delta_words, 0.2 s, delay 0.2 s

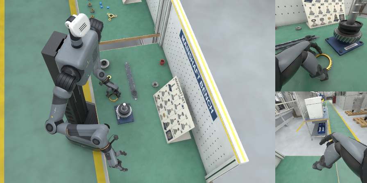R 14 1519 377, 67 74 6, 0 8 -100, 48, tips 17 2 124, 28 90 125, 6 44 75, -13 40 66. L -83 1910 1002, 0 84 -55, -99 -6 -8, 38, tips 18 -9 116, 27 -84 117, 6 -44 70, -13 -41 63. Base. Camera 1922, 5 87 48, 100 -6 0

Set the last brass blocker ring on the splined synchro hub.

R right 0 open 1t500500500i500500500m500500500r500500500 L left 1 up 1 away 1 tipaway 0 close 15t499488499i499512498m500500498r500500499 B500500500
